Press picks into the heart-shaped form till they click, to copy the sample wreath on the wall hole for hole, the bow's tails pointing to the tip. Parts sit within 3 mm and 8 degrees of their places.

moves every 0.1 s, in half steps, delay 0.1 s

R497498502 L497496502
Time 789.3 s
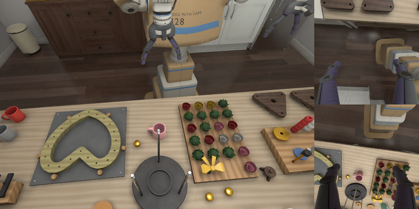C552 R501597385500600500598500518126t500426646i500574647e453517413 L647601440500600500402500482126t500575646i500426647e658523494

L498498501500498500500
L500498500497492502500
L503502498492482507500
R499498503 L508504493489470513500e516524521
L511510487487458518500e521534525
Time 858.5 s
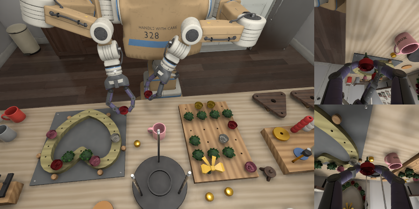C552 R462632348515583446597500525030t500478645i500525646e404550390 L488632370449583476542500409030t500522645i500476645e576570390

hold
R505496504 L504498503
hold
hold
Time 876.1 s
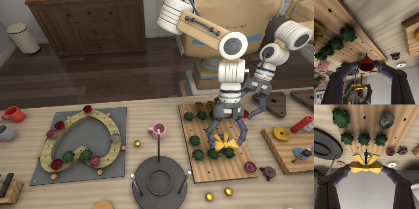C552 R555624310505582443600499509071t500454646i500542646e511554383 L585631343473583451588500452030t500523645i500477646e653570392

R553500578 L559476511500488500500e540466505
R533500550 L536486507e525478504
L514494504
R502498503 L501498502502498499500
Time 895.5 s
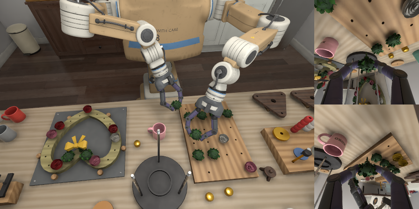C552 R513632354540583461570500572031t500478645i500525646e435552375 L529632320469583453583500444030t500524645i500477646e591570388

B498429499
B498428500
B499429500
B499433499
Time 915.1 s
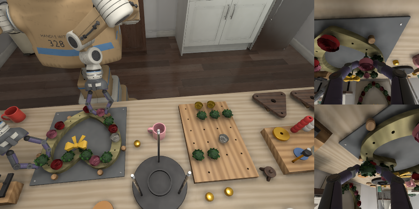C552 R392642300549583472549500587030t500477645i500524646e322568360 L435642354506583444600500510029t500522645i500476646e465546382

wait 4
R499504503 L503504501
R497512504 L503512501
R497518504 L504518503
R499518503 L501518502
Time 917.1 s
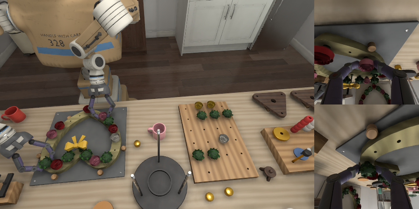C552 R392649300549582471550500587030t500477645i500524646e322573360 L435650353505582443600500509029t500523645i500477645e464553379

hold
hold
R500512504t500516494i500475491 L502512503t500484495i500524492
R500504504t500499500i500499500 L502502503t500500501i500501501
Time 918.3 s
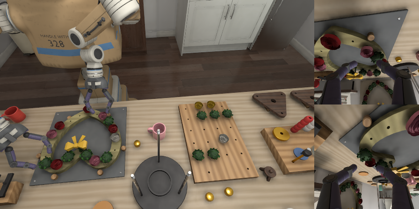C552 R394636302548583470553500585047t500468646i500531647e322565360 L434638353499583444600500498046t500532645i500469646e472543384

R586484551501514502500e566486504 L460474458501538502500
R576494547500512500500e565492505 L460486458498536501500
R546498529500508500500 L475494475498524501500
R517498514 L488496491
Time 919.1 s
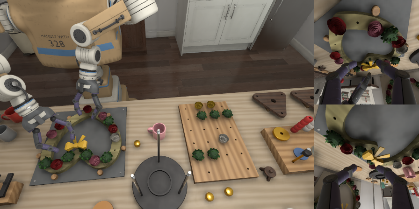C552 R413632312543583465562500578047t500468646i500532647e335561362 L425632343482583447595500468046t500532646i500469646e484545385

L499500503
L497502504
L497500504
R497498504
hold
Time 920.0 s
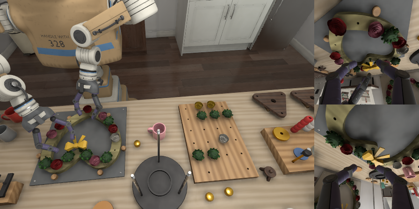C552 R413632312543583465562500578047t500468646i500532647e335561362 L425632343482583447595500468046t500532646i500469646e484546385

B500522499
B501529499
B501535499
B501542499
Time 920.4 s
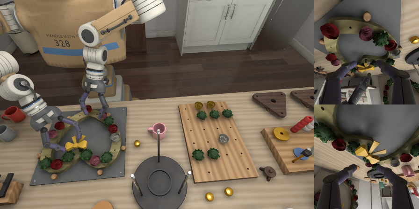C552 R420632313543583465562500578047t500468646i500532647e343561363 L433632344482583447595500468046t500531646i500469646e492546385

B500550499
R504498503 B500554500
B501560499
B501564499
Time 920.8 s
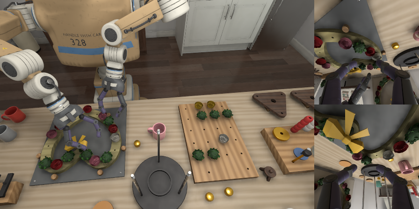C552 R439632315543583465563500578047t500468646i500532647e362561365 L452632346482583447595500468046t500532646i500469646e511546387

B501568499
B501572499
B501574499
B501575499
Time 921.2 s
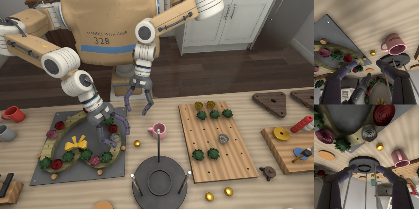C552 R467632317543583465563500578047t500468646i500532647e389561367 L480632348482583447594500467046t500532646i500469646e539546389

B501575499
B501577498
B501577498
B501575499
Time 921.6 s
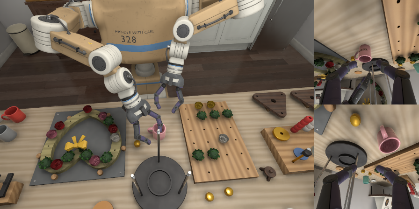C552 R497632320543583465563500578047t500468646i500532647e420561370 L510632351481583447594500467046t500532646i500469646e569546392

B501570499
B501568499
B501564499
B501560499
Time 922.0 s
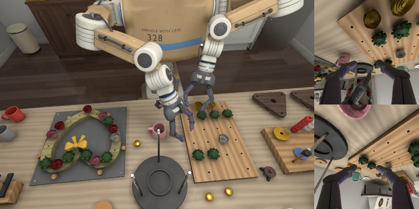C552 R530632323543583465563500577047t500468646i500532647e456561374 L543633354481583447594501466046t500532646i500469646e605546395

B501555499
B501550499
B501543499
B500536499
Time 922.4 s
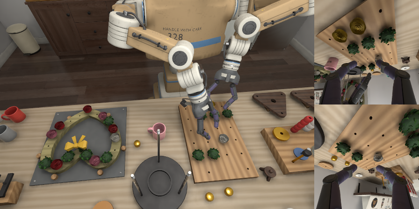C552 R550632324543583465564500577047t500468646i500532647e472561375 L563633355481583447594501466046t500532646i500469646e622546396

B500530500
B500522500
B500515500
hold
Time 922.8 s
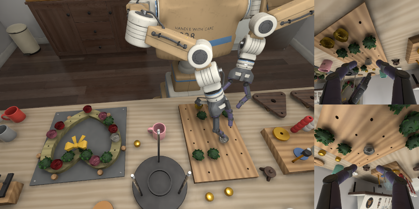C552 R563632325543583464564500577047t500468646i500532647e486561377 L577632357481583447594500466046t500532646i500469646e636546397

hold
hold
hold
hold
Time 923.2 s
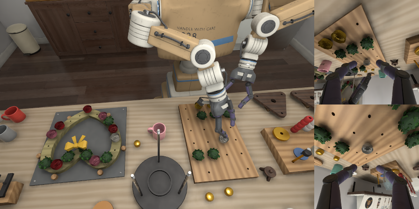C552 R563632325543583465564500577047t500468646i500532647e487561377 L577632357481583447594500466046t500532646i500469646e636546397

R501524502 L502526503
R501554502 L501554502
R501572502 L501570502
R501564502 L499564503
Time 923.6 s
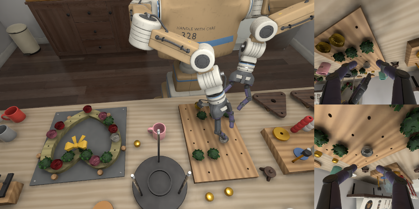C552 R564640325543583465564500577047t500468646i500532647e488567376 L577640357481583448594500466046t500532646i500469646e635553394

R500552504 L498552505
R498540505 L500540504
R497520504 L499520503
Le496506497
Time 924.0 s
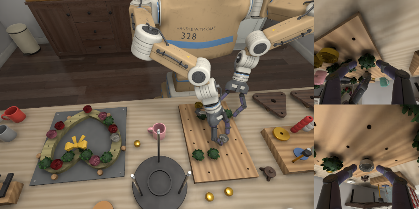C552 R564650325543583465564500577047t500468646i500532647e488572375 L577650357481583448594500466046t500532646i500469646e635559392

R498498501 L499498503
hold
hold
hold
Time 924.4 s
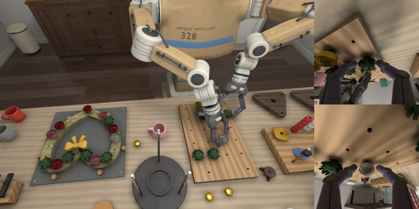C552 R564651325543583465564500577047t500468646i500532647e488573375 L577651357481583447594500466046t500532646i500469646e634560391

hold
R500496504
R502496503 L500494500
hold
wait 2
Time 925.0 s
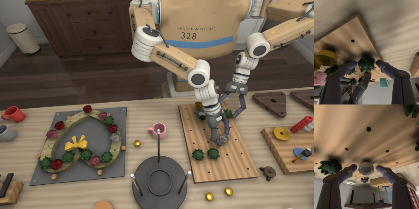C552 R564651325543583465564500577047t500468646i500532647e488573375 L577651357481583447594500466046t500532646i500469646e635559391

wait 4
Rt500505500i500494500 Lt500494500i500505500
hold
Rt500505500 Lt500494500i500505500
Rt500505500i500494500 Lt500494500i500505500
Rt500505500i500494500 Lt500497500i500505500
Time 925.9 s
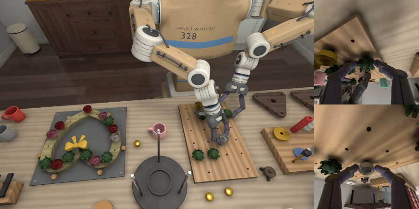C552 R564651325543583465564500577037t500473646i500526647e488573375 L577651357481583448594500466036t500526646i500473646e635559391

Rt500501500i500498499 Lt500494498i500508498
Rt500511496i500481493 Lt500482493i500526490
Rt500523490i500465483 L499498503t500471486i500540479
Rt500532485i500456475 Lt500468484i500544476
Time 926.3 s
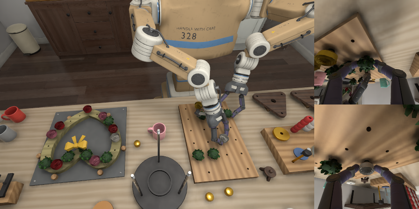C552 R564651325543583465564500577033t500475646i500524647e488573375 L577651357481583447594500466032t500524646i500475646e635559391

Li500544476
R499484503 L499484503
R499462503 L497460504
R497438504499502498500 L495434503499506498500
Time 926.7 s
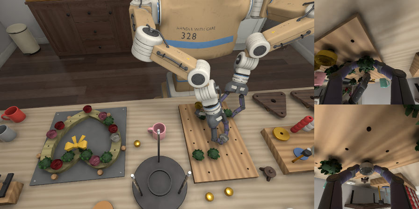C552 R564650325543583465564500577030t500477645i500523646e488573375 L577650356481583447594500466030t500522645i500476646e635559392

R500422504499506498500 L488414502499516498500
R489414501500508500500 L467422502500524500500
R477414499501512502500 L433448503500530500500e481474506
R450432493500514500500 L407474502500532500500e452492492
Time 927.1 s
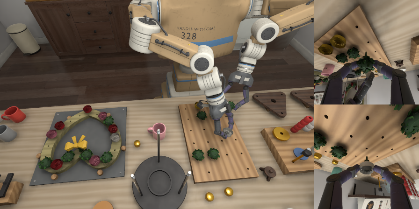C552 R564636326542583463566500575030t500477645i500523646e486564376 L574635357476583449590500457030t500522645i500475646e637549396

R426462491500514500500 L396488503500532500500e442506487
R411482488500514500500 L397494505500532500500e444514486
R412494490503512501500 L403496504500530500500e445516487
R437496494500508500500 L431496504498522501500e458514491
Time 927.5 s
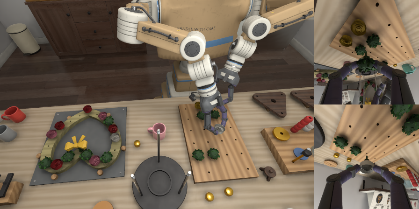C552 R548627323538583458574500567030t500477645i500523646e473558377 L552632357465583457577499436030t500522645i500475646e623549393

R469498499500504500500 L466498505
hold
hold
hold
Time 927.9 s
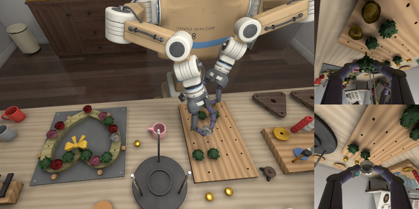C552 R542627322537583457576500565030t500477645i500523646e469558378 L545632357462583459572499430030t500522645i500475646e621550393

hold
hold
L503498501
hold
hold
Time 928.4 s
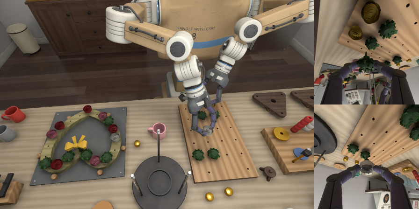C552 R542627322537583458576500565030t500477645i500523646e469558378 L545632357461583459572499430030t500522645i500475646e621550393

hold
B500499500
B500494500
B499486500
B499478500
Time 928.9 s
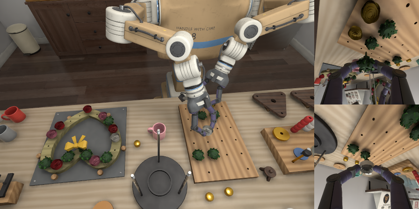C552 R541627322536583458576500565030t500477645i500523646e467558377 L544632357461583459572500431030t500522645i500475646e618550392

B499470500
B498463500
B498456501
B498450501
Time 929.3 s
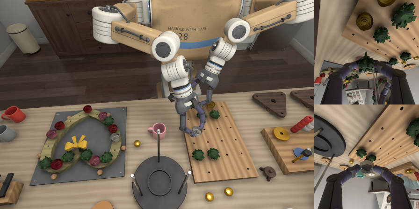C552 R530627321536583458576500565030t500477645i500523646e457558377 L533632357461583459572500430030t500522645i500475646e609550392

B498444500
B497439500
B497434500
B497432500
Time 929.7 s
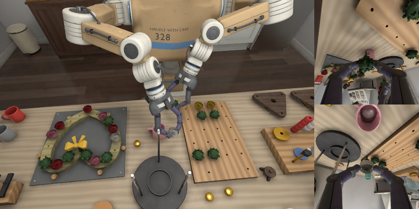C552 R504627320537583458576500565030t500477645i500523646e428558375 L507632355461583459572499431030t500522645i500475646e580550391

B497427500
B496427500
B496424500
B497424501
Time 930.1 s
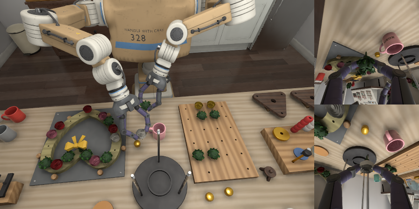C552 R474627319537583458576500565030t500477645i500523646e397558374 L477632354461583459572499431030t500522645i500475646e549550389

B497424501
B497425500
B497429500
B497432500
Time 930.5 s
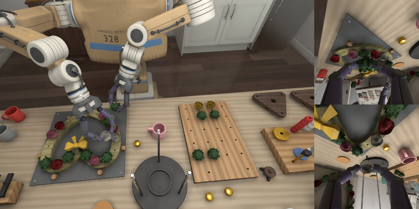C552 R443627317537583458576500565030t500477645i500523646e367558372 L446632352462583459572499431030t500522645i500475646e518550388

B497434500
B497438500
B497444500
B497449500
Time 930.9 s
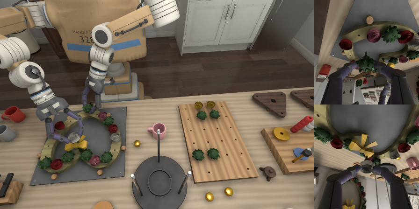C552 R419627316537583458576500565030t500477645i500523646e347558371 L422632351462583459572499431030t500522645i500475646e499550387

B498457500
B499464501
B499470501
B499478500
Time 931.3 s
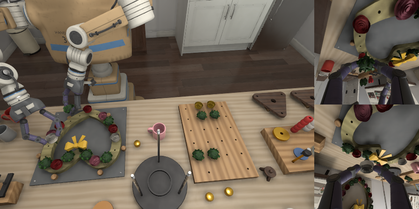C552 R401627315537583458576500565030t500477645i500523646e329558370 L404632350462583459572499431030t500522645i500475646e480550386

B499486500
B500493500
hold
hold
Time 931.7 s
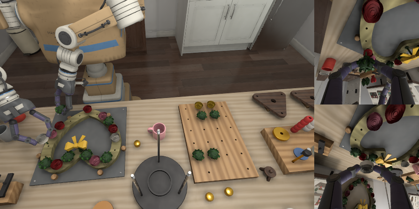C552 R394627315537583458576500565030t500477645i500523646e322558370 L397632350462583459572499431030t500522645i500475646e474550385

hold
hold
hold
hold
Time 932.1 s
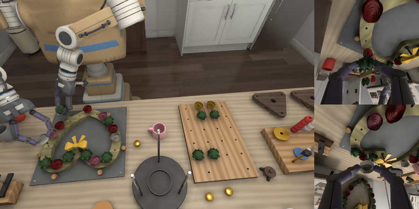C552 R394627314537583458576500565030t500477645i500523646e322558370 L397632350461583459572499431030t500522645i500475646e473550385

R480514488 L501512502
R459532475 L499528503500502500500
R453550473 L497534504
R463556479500502500500 L499530503
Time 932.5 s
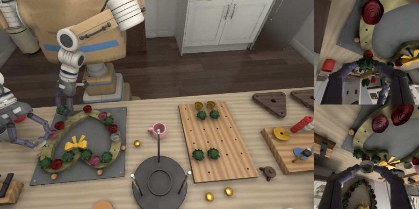C552 R391630312537583458576500565030t500477645i500523646e319560369 L397635350461583459572500431030t500522645i500475646e473552384

R481552490 L502526503
R495542498 L504520503
R501522502
hold
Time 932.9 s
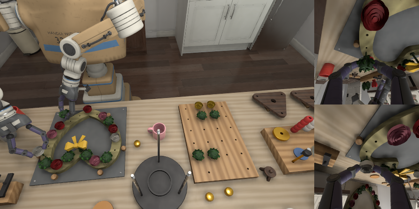C552 R386641309536583458576499565030t500477645i500523646e317567369 L397641350461583460572500430030t500522645i500475646e473557383

R502496503 L501498502
hold
hold
hold
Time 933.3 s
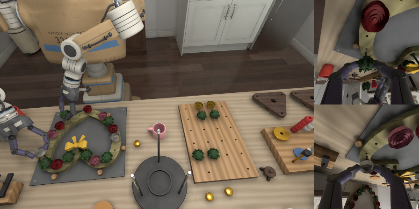C552 R386642309536583458576500565030t500477645i500523646e317568368 L397642350461583460572499430030t500522645i500475646e473557383

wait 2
R500502500 L502502503
R501506497 L504508503
R502506499 L504508503
R501504502 L504504503
R502510503 L502508503
